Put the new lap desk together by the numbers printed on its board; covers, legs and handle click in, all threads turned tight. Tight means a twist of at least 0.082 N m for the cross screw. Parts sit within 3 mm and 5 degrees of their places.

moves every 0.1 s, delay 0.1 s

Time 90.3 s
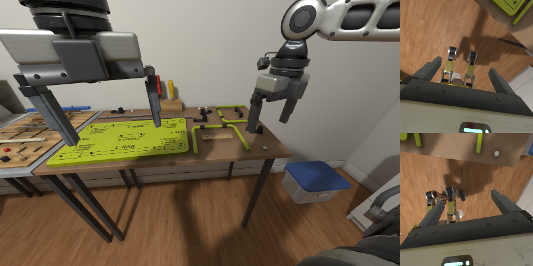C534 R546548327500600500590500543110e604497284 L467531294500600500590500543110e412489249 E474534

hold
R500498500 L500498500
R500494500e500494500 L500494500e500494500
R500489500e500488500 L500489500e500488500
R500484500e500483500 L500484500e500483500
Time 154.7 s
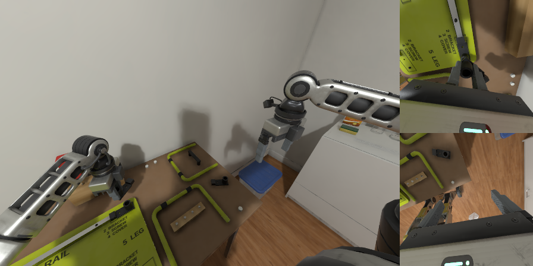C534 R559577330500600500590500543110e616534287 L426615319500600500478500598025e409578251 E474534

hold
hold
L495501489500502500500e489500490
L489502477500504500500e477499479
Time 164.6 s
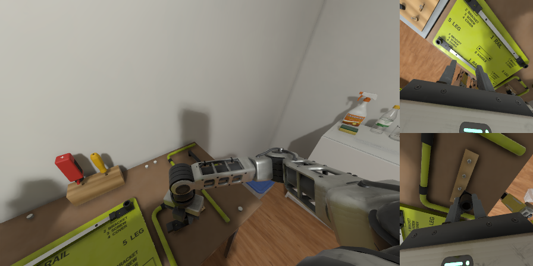C534 R486628301500600501595500469026e557575316 L384578237500600500540500592046e396495171 E475534

R460498456500490500500
R463501458500490500500
R468505464500491501500
R479511477500494501500e476504489
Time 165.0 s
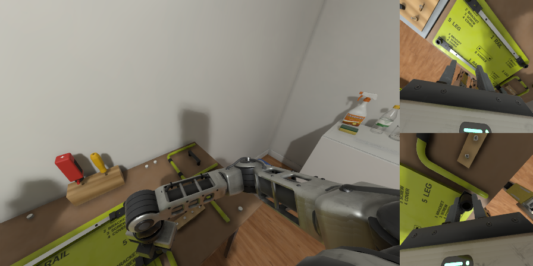C534 R469627282500600501599500484026e534580311 L384578237500600500540500592046e396495171 E475534

R491514490e490503494
R497510498499499500500
hold
hold
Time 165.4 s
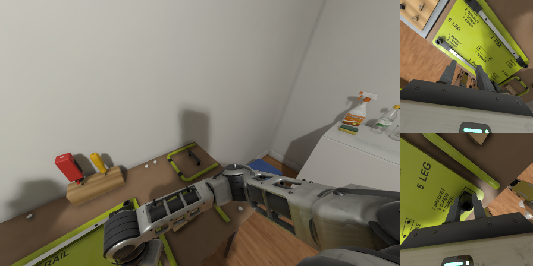C534 R463632276500600500599500490026e527582308 L384578237500600500540500592046e396495171 E474534

hold
R502499499
hold
R502500499501500500500
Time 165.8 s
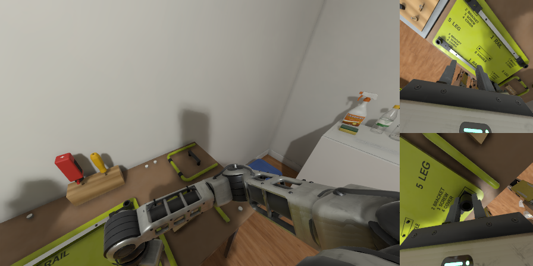C534 R463632276500600500599500490026e528582308 L384577237500600500540500592046e396495171 E475534

hold
hold
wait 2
R500501501499500500500
R500503501
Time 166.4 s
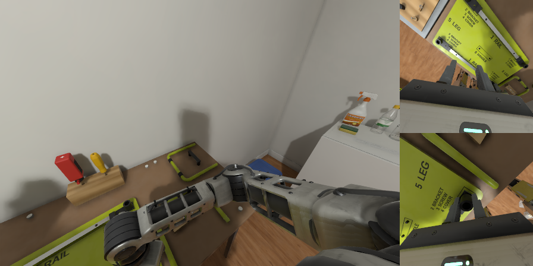C534 R463632275500600501599500490026e528582308 L384577237500600500540500592046e396495171 E474534

R500505500
R500505500
R499505500
R499506500
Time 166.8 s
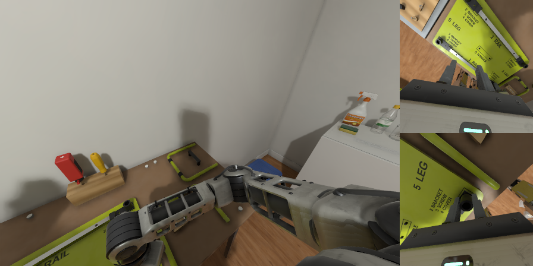C534 R463634276500600500599500490026e528582307 L384578237500600500540500592046e396495171 E474534

R500506499
R500504499
hold
R500501500
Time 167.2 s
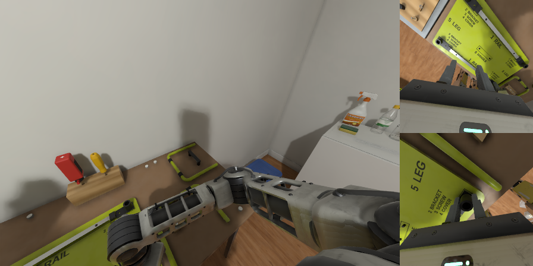C534 R463636275500600500599500490026e528583307 L384577237500600500540500592046e396495171 E474534

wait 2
Le497507497
Le492518492
Le489526490
Le489528491
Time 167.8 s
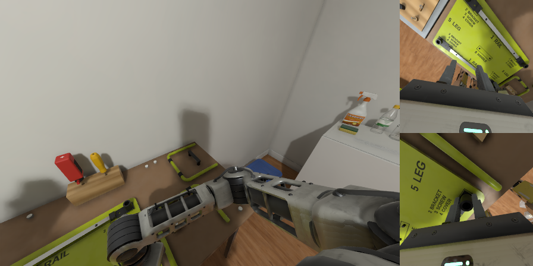C534 R463636275500600500599500490026e528583307 L384577237500600500540500592046e395499170 E474534

Le490528493
Le492524496
hold
hold
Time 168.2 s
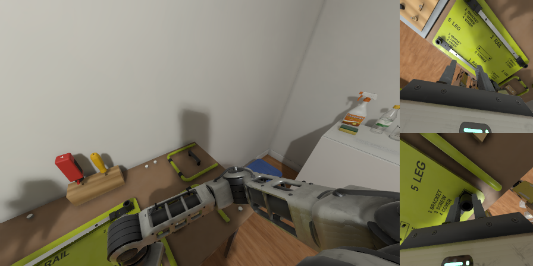C534 R463636275500600500599500490026e528583307 L384578237500600500540500592046e390510166 E474534

hold
R500501500500500500520 L509504506500504500476
R500500500 L518509513500508500500
R500492500 L522511516500510499500
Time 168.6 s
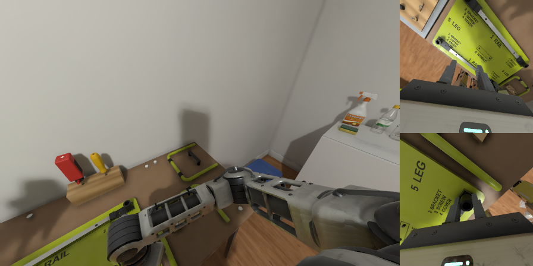C534 R463636276500600500599500490026e528583307 L386578238500600500542500591041e389512167 E474534

R500482500 L523511516500511499500
R500477500 L524512516500511500500
R503478503 L524513517500511500500e482578529
R509479510 L525513518500512500500e489581537
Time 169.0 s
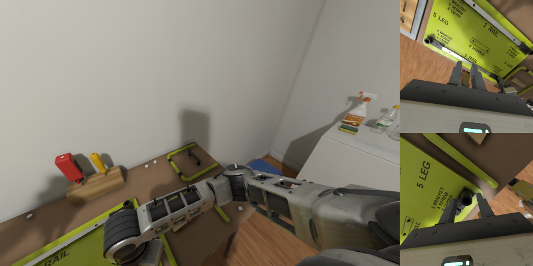C534 R463630275500600500599500490046e528581308 L396583245500600500556500583022e381527175 E474534

R515479515 L528513521500513500500e494558540
R520478519 L531514522500514500500e497537541
R529477529e532475524 L537517526500517500500e499527548
R538477538e545468526 L544521530500520500500e501520555
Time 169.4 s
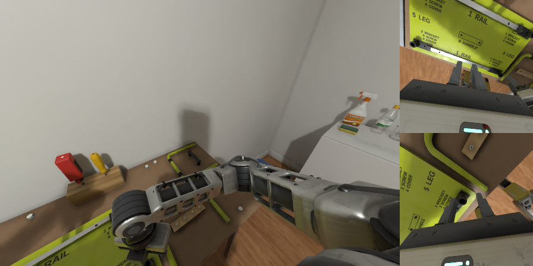C534 R471619283499600500599501490046e537574316 L410590255500600500573500568022e378557197 E474534

R542478543e553472519 L547522533500521500500e504512558
R543478543 L547522533500521500500e506505558
R543477542 L546523532500522499500e511503557
R544477541 L547523532500522499500e519510555
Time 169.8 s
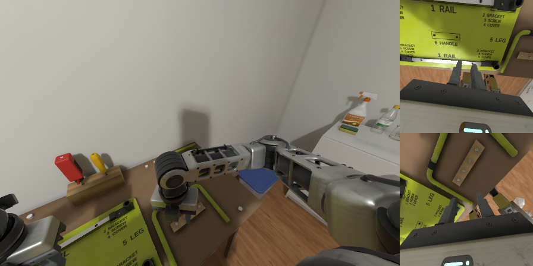C534 R489609301499600500599501490046e561563322 L430600270500600500591500541022e381561223 E474534

R547477537 L547523532500521500500
R551477531 L547522532501521500500
R555478523 L547522532501522499500
R557477516 L546523532500522499500
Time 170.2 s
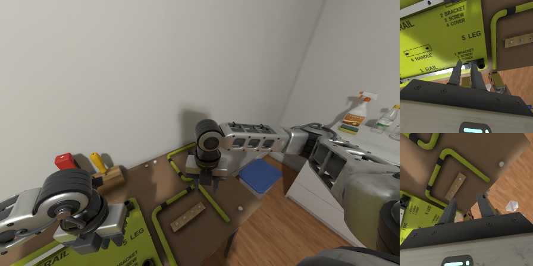C534 R511598316499600500599501490046e586552316 L450609284500600500600500510022e395567245 E474534

R559477510 L546523532500521499500
R560478507 L546523531500521499500
R560478506 L542523529501520500500
R560478506 L535522525501518499500
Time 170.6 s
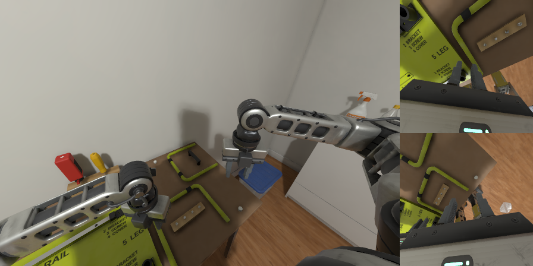C534 R533589320499600500599501490046e603543304 L468618297500600499598500481022e408569258 E475534

R557479506 L522521516500514499500
R551482505 L510519507500510499500
R538486504 L503512502
R525490503 Le501505497
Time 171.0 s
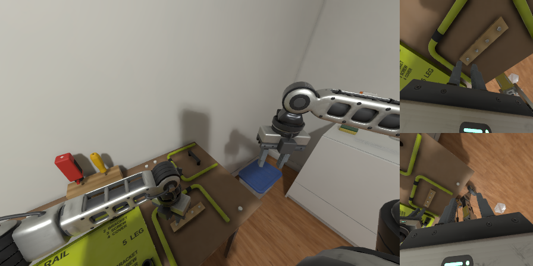C534 R558580323499600500599501490046e617532282 L478627304500600500592500460022e419570264 E474534

R512495502 L499500500500500500500
L499500499
R500501500
hold
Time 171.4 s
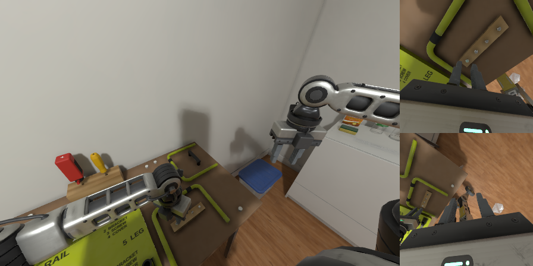C534 R564578324500600500599500490046e620529277 L479628304500600500591500459022e419572263 E475534

hold
hold
R500500500
L501500499
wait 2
L500501500
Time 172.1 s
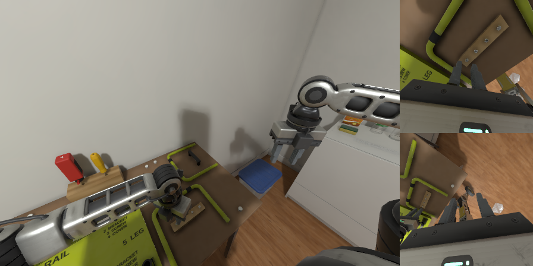C534 R564578324500600500599500490046e619529277 L479628304500600500591500459022e419572263 E474534

L501510500
L501519501
L501521501
L500518500
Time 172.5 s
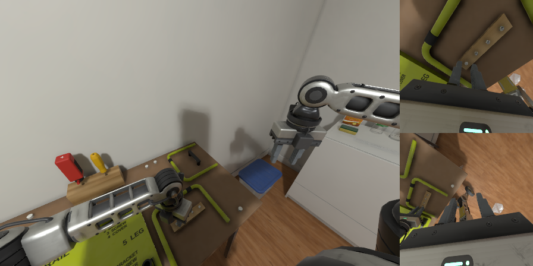C534 R564578324500600500599500490046e619529277 L479634304500600500591500459022e420573263 E474534

L500510499
L500503500
hold
L500500500500500500478
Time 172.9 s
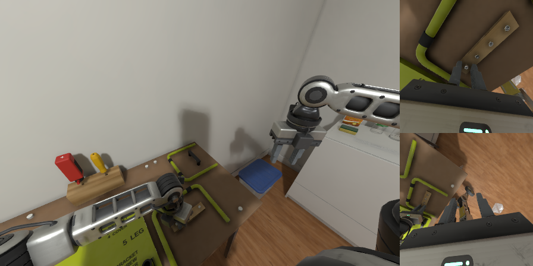C534 R564578324500600500599500490046e619529277 L479638304500600500591500459022e421575262 E475534

hold
hold
hold
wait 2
L500489500
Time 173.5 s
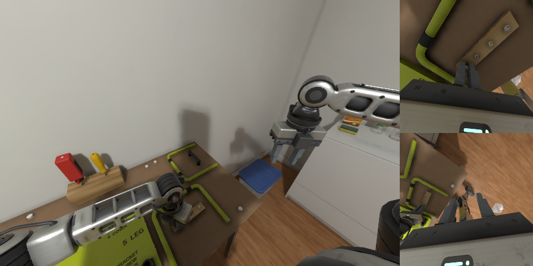C534 R564578324500600500599500490046e619529277 L479637304500600500591500459008e421575262 E474534

L498479498500498500500
L487476488500488500500
L473479475500477500500e468502480
L462487464500470500500e460507467
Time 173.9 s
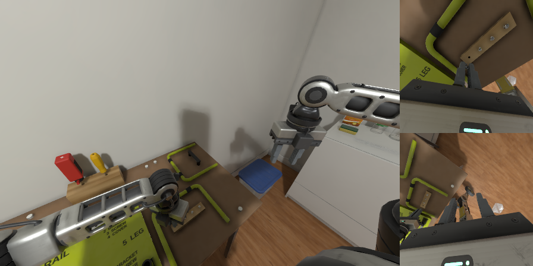C534 R564578324500600500599500490046e619529277 L475629300500600500596500471008e417573261 E474534

L456496458499466500500e457508457
L454499456499465500500e458506450
L453500455500465500500
L454501455500465500500
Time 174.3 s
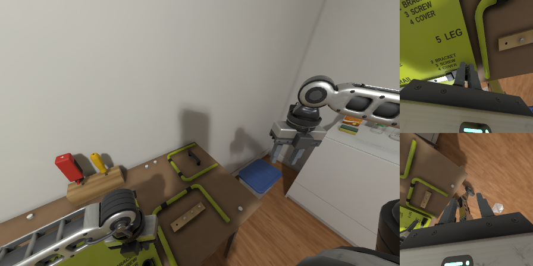C534 R564578324500600500599500490046e619529277 L456627282501600501598499521008e399576244 E475534

L454501456499464500500
L454500456499464499500
L453500456500465500500
L453500456500465500500
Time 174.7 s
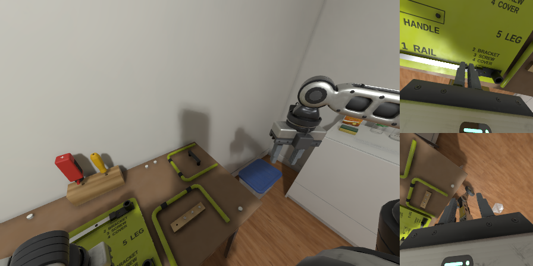C534 R564578324500600500599500490046e619529277 L436627262501600501573499568008e384571216 E474534

L453500456500465500500
L453500456499465500500
L454500456499465500500
L453499456500465500500
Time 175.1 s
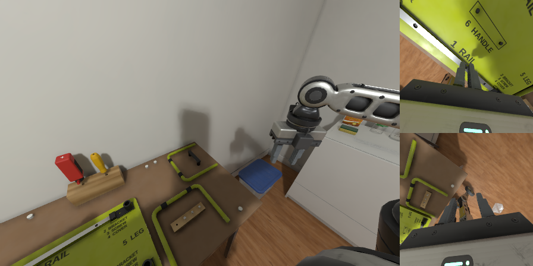C534 R565578324500600500599500490046e619529277 L416627243501600501528499596008e379553187 E474534

L453499455500465500500
L453500455500465500500
L453501457500465500500e518457476
L456502459500467500500
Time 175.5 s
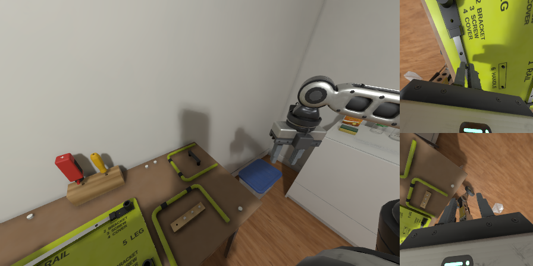C534 R564578324500600500599500490046e619529277 L395627224500600501475499597008e384527170 E475534

L461505464500470501500
L474511475499479501500
L487515488499488500500
L496511496500495500500
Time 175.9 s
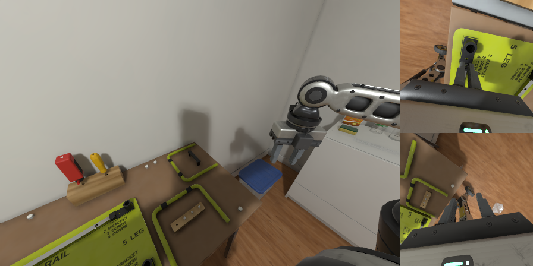C534 R564578324500600500599500490046e619529277 L381631210500600501439499579008e388519166 E474534

hold
hold
hold
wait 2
L500500501
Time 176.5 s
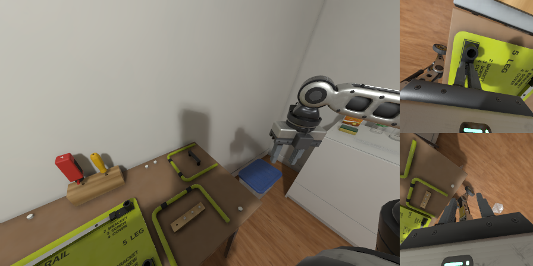C534 R564578324500600500599500490046e619529277 L381632210499600501438498578008e388520166 E474534

hold
L500500501
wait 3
L499501500
L499502499
L499504499
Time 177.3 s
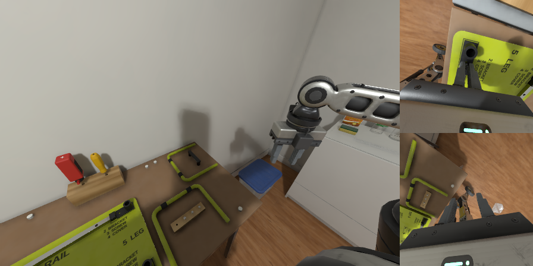C534 R564578324500600500599500490046e619529277 L380632210499600501438498579008e387520166 E474534

L500505500
L500504500
L500504500
L500505500
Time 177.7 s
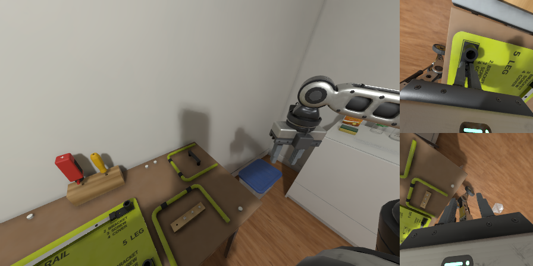C534 R564578324500600500599500490046e619529277 L380634210499600501438498579008e387521166 E475534

L500505500
L500505500
L500500500
hold
hold
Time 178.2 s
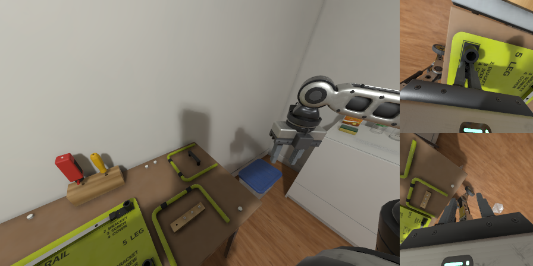C534 R564578324500600500599500490046e619529277 L380635210499600501438498579008e386522167 E474534

hold
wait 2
L500500501500500500510
hold
L500499500
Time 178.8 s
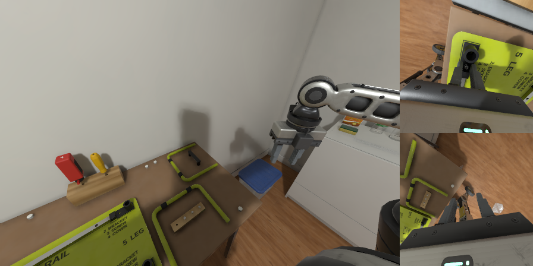C534 R564578324500600500599500490046e619529277 L380635210499600501438499579018e386522167 E474534

L500490500
L500478501500500500504
L508473512500505500500
L518474527500511500500
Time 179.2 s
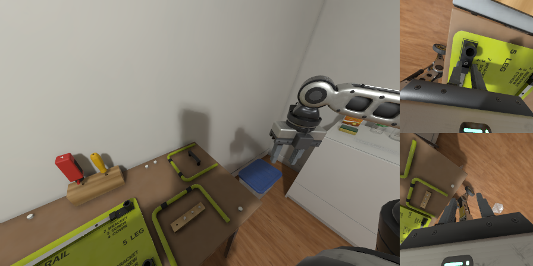C534 R564578324500600500599500490046e619529277 L382628212499600501440498580022e389518165 E475534

L527482541499516500500
L533490549499519499500
L534494552500519499500
L534495553500519500500
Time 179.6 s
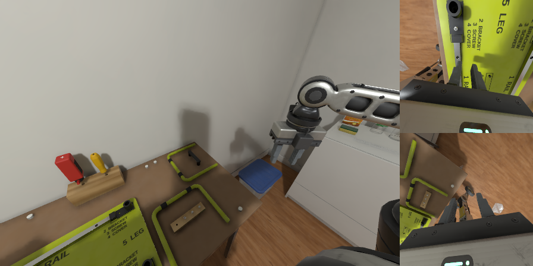C534 R564578324500600500599500490046e619529277 L395622232500600501464499593022e383529171 E475534

L535496553500519500500
L535496553500519500500
L535496553500519500500e495553556
L535496553500519500500
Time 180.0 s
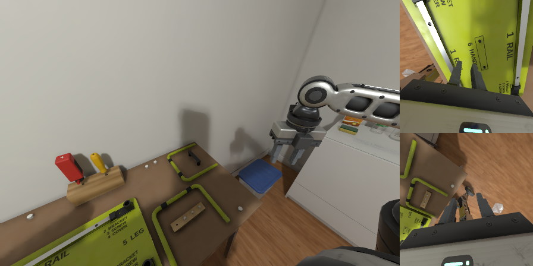C534 R564578324500600500599500490046e619529277 L408620253500600501488499599022e378549185 E475534

L538496552500520500500
L541497549500520500500
L545499544500520500500
L550502540500520500500
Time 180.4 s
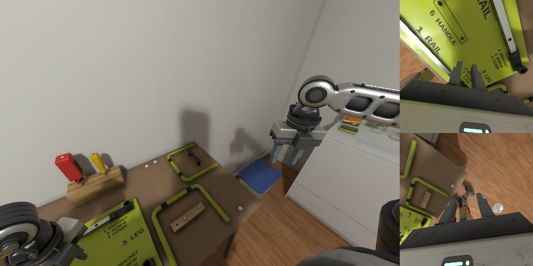C534 R564578324500600500599500490046e619529277 L425618275500600500518500598022e381566213 E475534

L554503535500520500500
L556504531500519500500
L556505530501519499500
L557505529501519499500
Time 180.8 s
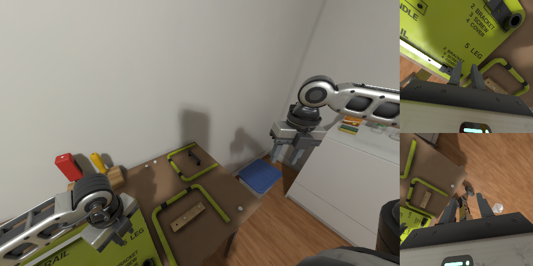C534 R564578324500600500599500490046e619529277 L449620290500600499546501589022e394573239 E475534

L557505528500519500500
L557505528500520500500
L554506527501519499500
L549508525501517499500e546498525
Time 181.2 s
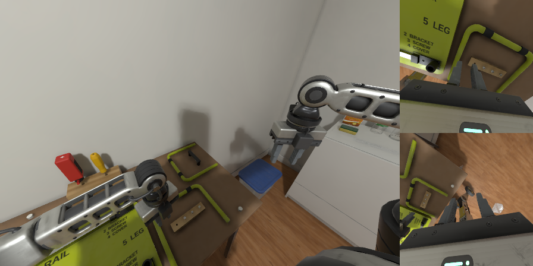C534 R564578324500600500599500490046e619529277 L473622302500600499570501571022e413574258 E475534

L535512518501512500500
L519516509500507500500
L506512504500504499500
L501505501
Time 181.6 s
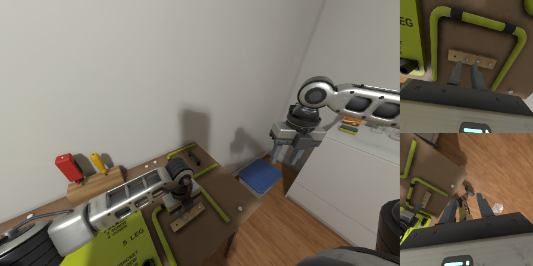C534 R564578324500600500599500490046e619529277 L486628309500600499581501558022e429574266 E474534

hold
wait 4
L500500499
hold
hold
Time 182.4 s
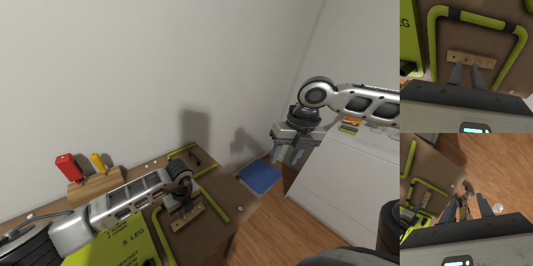C534 R564578324500600500599500490046e619529277 L486629309500600499581500558022e429574265 E474534

L500510500
L500520500501499500500
L500522500
L499518500
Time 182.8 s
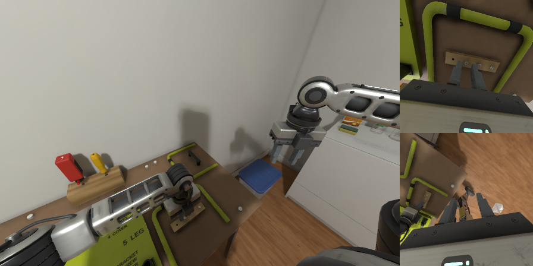C534 R564578324500600500599500490046e619529277 L486634309500600500581500559022e429576265 E475534

L500510500
hold
hold
L500500500500500501478
hold
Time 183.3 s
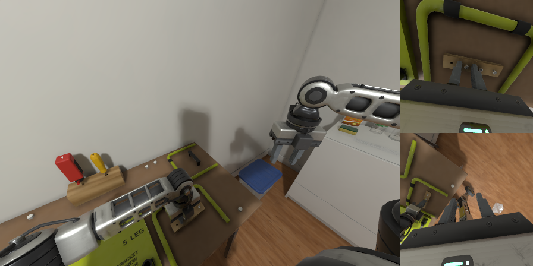C534 R564578324500600500599500490046e619529277 L486638309500600500581500559022e430577264 E474534

hold
hold
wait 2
L500489500
L497479499500499500500
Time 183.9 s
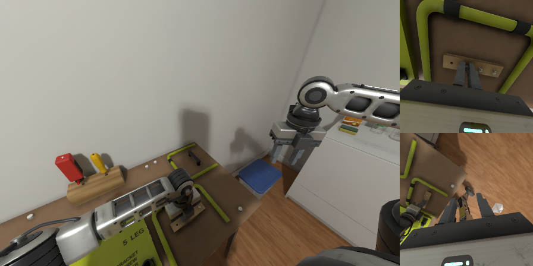C534 R564578324500600500599500490046e619529277 L486638309499600500581500559008e430577264 E475534

L483476493500494500500
L466479486500488500500e466500486
L451487481499483499500e457504475
L443495478499481500500e453504468
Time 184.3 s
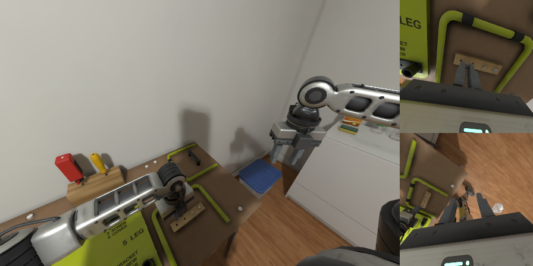C534 R564578324500600500599500490046e619529277 L478628306499600501575500566008e421575262 E474534

L441499477500481500500
L441501476500480500500
L441500476499480500500
L441500476499481500500
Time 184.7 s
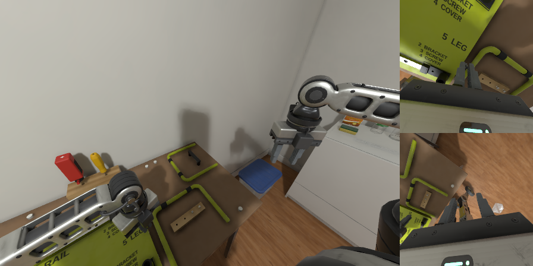C534 R565578324500600500599500490046e619529277 L453627296500600501552499585008e401575246 E474534

L440500477499481501500
L440500477500481501500
L441500476500481500500
L441500476500481500500
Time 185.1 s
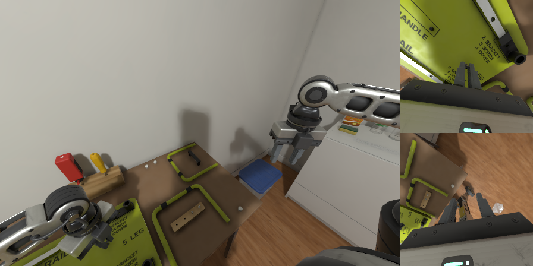C534 R564578324500600500599500490046e619529277 L427627285500600500526500597008e386570226 E474534

L441500477499481500500
L440500477499480501500
L440500476500480501500
L441500476500481500500
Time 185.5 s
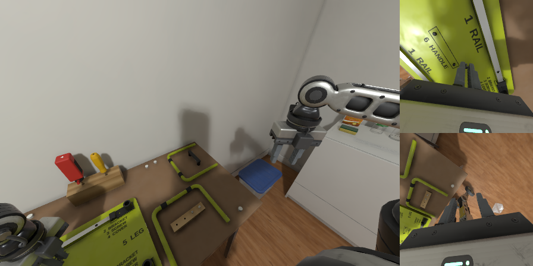C534 R564578324500600500599500490046e619529277 L401627275500600499496501600008e379562207 E474534

L441500476500481500500
L440500477500481501500
L440500477500481501500
L442500477500481500500
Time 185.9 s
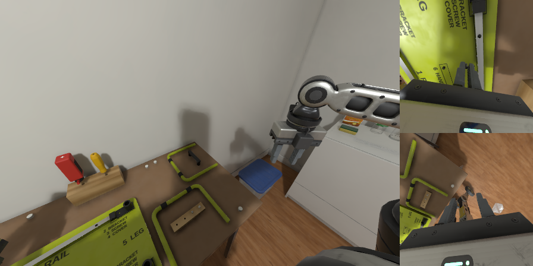C534 R564578324500600500599500490046e619529277 L374627264500600499467500594008e378554195 E475534

L445502478500482500500
L450505480500483500500
L467511487500488501500
L485516494500494501500
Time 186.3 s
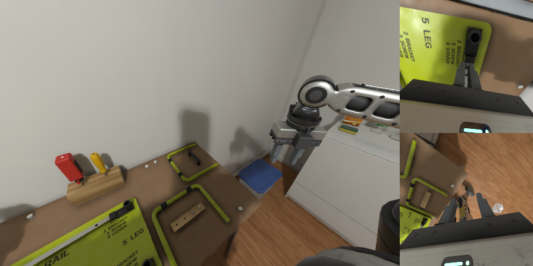C534 R564578324500600500599500490046e619529277 L350628255500600500442501582008e377552191 E474534

L496512498
hold
hold
hold
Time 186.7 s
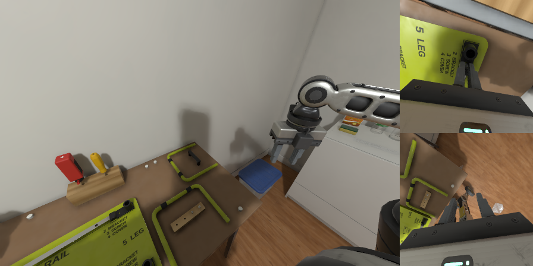C534 R565578324500600500599500490046e619529277 L346632253500600500438500578008e378554193 E475534

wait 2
L500501501
L500502502
L501504501
L501505500
